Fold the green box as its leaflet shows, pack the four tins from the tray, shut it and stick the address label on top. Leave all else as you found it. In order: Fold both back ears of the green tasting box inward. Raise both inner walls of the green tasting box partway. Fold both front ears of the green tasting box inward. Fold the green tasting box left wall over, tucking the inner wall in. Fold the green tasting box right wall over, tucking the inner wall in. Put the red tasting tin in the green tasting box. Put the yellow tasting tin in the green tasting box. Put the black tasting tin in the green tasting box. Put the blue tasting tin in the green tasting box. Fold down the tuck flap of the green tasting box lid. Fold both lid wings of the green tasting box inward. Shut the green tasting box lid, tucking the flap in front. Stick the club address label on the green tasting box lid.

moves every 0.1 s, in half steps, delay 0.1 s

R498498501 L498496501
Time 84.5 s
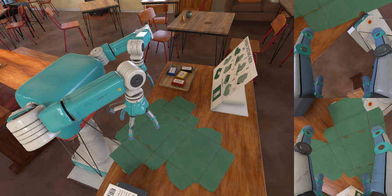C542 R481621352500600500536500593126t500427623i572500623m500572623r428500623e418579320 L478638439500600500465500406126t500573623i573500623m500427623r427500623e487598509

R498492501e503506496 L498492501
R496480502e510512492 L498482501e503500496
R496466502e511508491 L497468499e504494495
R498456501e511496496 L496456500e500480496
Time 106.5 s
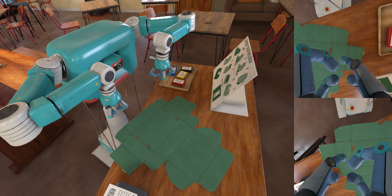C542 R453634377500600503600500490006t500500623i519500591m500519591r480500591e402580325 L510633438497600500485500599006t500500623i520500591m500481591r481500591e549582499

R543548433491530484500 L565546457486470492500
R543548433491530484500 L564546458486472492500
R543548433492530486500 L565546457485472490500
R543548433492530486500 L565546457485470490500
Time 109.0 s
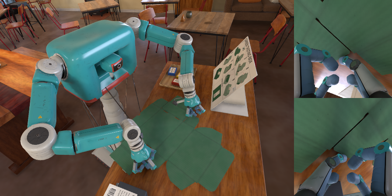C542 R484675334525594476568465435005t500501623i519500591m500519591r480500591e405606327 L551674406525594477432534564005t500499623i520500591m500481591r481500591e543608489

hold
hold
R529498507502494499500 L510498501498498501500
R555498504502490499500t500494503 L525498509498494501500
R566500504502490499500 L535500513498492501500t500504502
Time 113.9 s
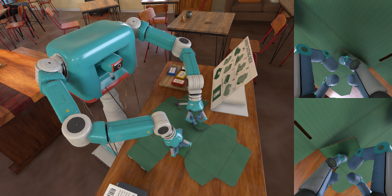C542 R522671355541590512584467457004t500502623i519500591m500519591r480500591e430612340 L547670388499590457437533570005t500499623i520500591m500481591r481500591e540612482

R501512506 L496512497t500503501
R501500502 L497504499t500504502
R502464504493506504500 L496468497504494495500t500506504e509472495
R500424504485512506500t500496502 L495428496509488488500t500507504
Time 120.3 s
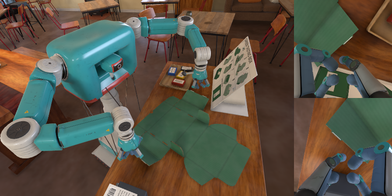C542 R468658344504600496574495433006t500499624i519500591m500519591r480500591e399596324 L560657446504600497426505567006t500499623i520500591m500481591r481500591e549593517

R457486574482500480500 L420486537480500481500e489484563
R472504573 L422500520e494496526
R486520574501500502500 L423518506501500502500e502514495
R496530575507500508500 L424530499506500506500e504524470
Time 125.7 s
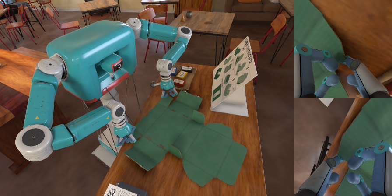C542 R460674368511599492579486440006t500500624i519500591m500519591r480500591e401606326 L518672445511599492422514561006t500500623i520500591m500481591r481500591e547607512

R509462516 L489462488e505476479
R509456516 L488456486e505474479
R514458522 L483458482
R519464526 L479464475
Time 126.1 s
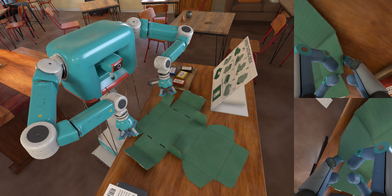C542 R463666372511599492578486440006t500500624i519500591m500519591r480500591e406604327 L515665441511599492422514561006t500500624i520500591m500481591r481500591e548604507

R522470531t500500499 L476470470
R524478535 L471476468t500499499
R527484536 L470484466
R528492537 L471494464
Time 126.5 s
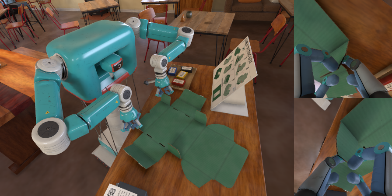C542 R469661379511599492579486440005t500500622i519500591m500519591r480500591e414603329 L510659434511599492422514561006t500500623i520500591m500481591r481500591e547602498

R528502537502498499500e544502521 L471502464498502501500
R524516530508490493500e514514508 L476516470490510508500
R519528522517480489500e483526498 L483528477483520514500
R514532517522474486500 L488530482480526518500
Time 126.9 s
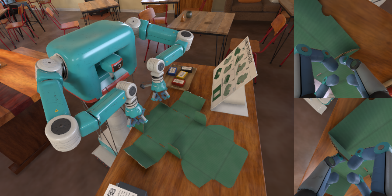C542 R474663386514599497581486443006t500500622i519500591m500519591r480500591e422605333 L505662427506599487424513564006t500500623i520500591m500481591r481500591e545605490

R514530517524472485500t500500501 L486530483480528518500
R512530514525474486500t500500501 L488532486481526520500
R508530510524476489500 L492532490484524520500
R505528509518480492500t500499501 L496526493488520516500
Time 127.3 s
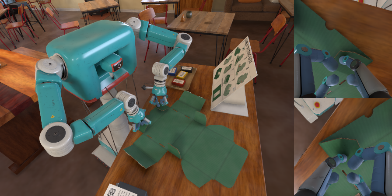C542 R478670390523596518590487458004t500501623i519500591m500519591r480500591e415611331 L502669423488596474437513576006t500499623i520500591m500481591r481500591e545612498

R503522505513486495500t500498501 L497520495492514511500
R502512504 L496512497497508506500t500501501
R503502501t500496502 L497504499500502500500
R504466503493504504500t500495503 L498468496503494494500
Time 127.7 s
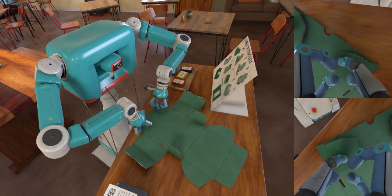C542 R478673391524593528593487465003t500503621i519500591m500519591r480500591e411614331 L501672422479593470443513581002t500496620i520500591m500481591r481500591e544615502

R502426504485510506500 L497428495509488488500t500506504
R496400500481516506500t500497502 L500400504512484484500t500504502e513430461
R487398493481516506500t500499500 L505398509514484483500t500501501
R486426487490502494500t500501499 L514426488511500487500t500499499
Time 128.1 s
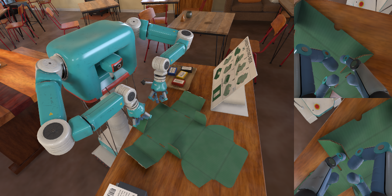C542 R478658391522596516590486459008t500498625i519500591m500519591r480500591e416606331 L502656422490596475437514577008t500502624i520500591m500481591r481500591e546606496

R487458484501484481500t500502499 L518460463510516492500
R486476483505476477500 L520476450511524494500
R487478484507476476500e437488480 L519482448510526492500
R487480484507476476500 L519490448508524493500
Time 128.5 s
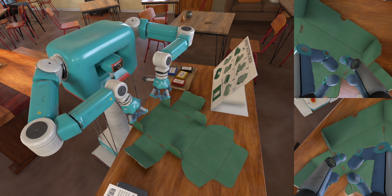C542 R476649387533593519591474469006t500500624i519500591m500519591r480500591e410600327 L506647414494598484448511584006t500500623i520500591m500481591r481500591e545597487

R482486480506478474500 L518496446509524495500
R478490478507476476500 L517498445509526495500
R480490477507476476500 L517498445508526493500
R481492478507476476500 L518498446508524493500
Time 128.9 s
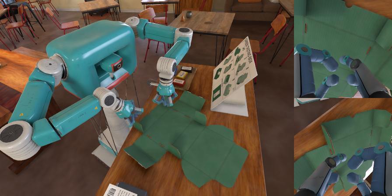C542 R472646383545584530589458483006t500500624i519500591m500519591r480500591e393598324 L510647402495600492465506593006t500500623i520500591m500481591r481500591e540594475

R481492478507476476500 L518498446508524493500
R480492477506476474500 L517496445508524493500
R481492478505478477500 L518498449508522493500
R489494488503488485500 L510498469504514495500
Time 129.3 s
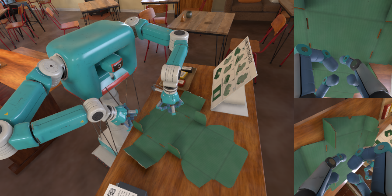C542 R468644378553573543582443496006t500500624i519500591m500519591r480500591e378596323 L515647390499600499483501599006t500500623i520500591m500481591r481500591e532592463

R496496497
R501496502500498500500
L499496503500500500500
hold
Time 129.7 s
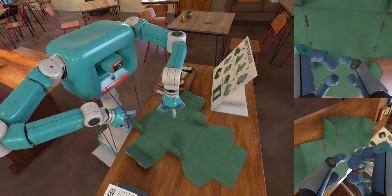C542 R468644377554570546579439499006t500500624i519500591m500519591r480500591e373596324 L516647387500600500487500599006t500500623i520500591m500481591r481500591e529592458

hold
Lt500510504i503500509m500497509r497500509
Lt500529508i517500526m500483526r483500526
Lt500552505i539500531m500461532r461500532
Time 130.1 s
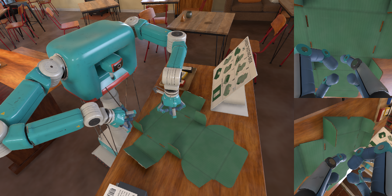C542 R468644377554570546579439499006t500500624i519500591m500519591r480500591e374596324 L516647387500600500487500599014t500506626i521500597m500479597r479500597e529592458

Lt500555498i547500521m500453521r453500521
Lt500543492i533500507m500466507r466500507
Lt500524493i519500499m500481499r481500499
hold
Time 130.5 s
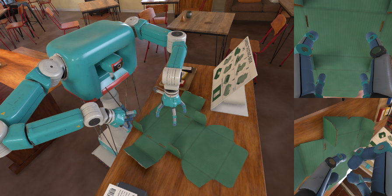C542 R468644377554570546579439499006t500500624i519500591m500519591r480500591e374596324 L516647387500600500487500599121t500567626i567500624m500433624r433500624e529592458

hold
Rm500500501
Rt500490504i503500509m500503510r497500509
Rt500466507i517500526m500517526r483500526
Rt500444504i539500531m500539531r461500531
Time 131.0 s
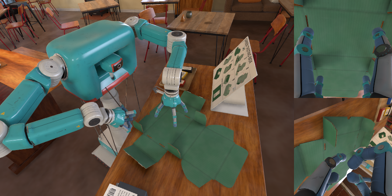C542 R468644377554570546579439499009t500498625i520500593m500520594r480500593e374596324 L516647387500600500487500599126t500573623i573500623m500427623r427500623e529592458

Rt500442496i547500521m500547521r453500521
Rt500460492i534500507m500534507r467500507
Ri519500499m500519499r481500499
hold
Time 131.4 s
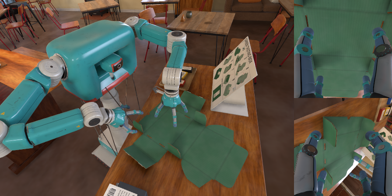C542 R468644377554570546579439499118t500434626i565500625m500565625r435500625e374596324 L516647387500600500487500599126t500573623i573500623m500427623r427500623e529592458

hold
R502494520502492487500t500504500i496500500m500496500r504500500 L500516500500502500500t500495500i495500500m500504500r504500500
R504490537505482477500t500515500i488500500m500488500r512500500 L501534502500504500500t500488500i487500500m500512500r512500500
R505490543506478474500t500513500r512500500 L499542503t500488500m500512500
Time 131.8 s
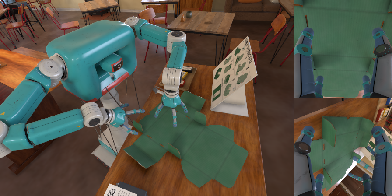C542 R468643379556568548577436500126t500429623i571500623m500571624r429500623e373597324 L516648387500600500488500599126t500572623i572500624m500428623r428500624e529592458

R506490544506478474500t500509499i490500499m500490499r510500499 L499540503500504500500t500490499i490500499m500511499r510500499
R506490547506478474500t500505499i496500499m500491499r504500499 L497540504t500494499i490500499m500511499r510500499
R506490547505476472500t500504500i496500500m500496500r504500500 L500540504499504498500t500495500i489500500m500511500r511500500
R506490544505476472500t500500501 L500540504t500495500i490500500m500505500r511500500
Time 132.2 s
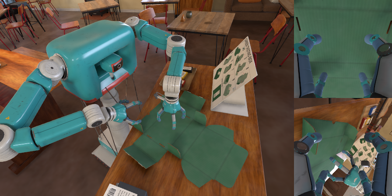C542 R470641389559554560562422509100t500443623i557500623m500557623r442500623e374603325 L516658388500600500490500600100t500558623i557500623m500444623r443500623e528598458

R505494543506478474500t500503501i483500500m500485500r517500500e512544509 L499540503500504500500t500494500i495500500m500506500r505500500
R497510531506478474500t500499500i497500500m500498500r503500500 L499540503500504500500t500493500i496500500r504500500
R488528520504478475500t500504500i493500500m500493500r507500500 L499538503t500500501i494500500m500506500r505500500
R482536517506478474500t500501500i506500500m500505500r495500500 L499534503500502500500t500489500i477500496m500522497r523500496
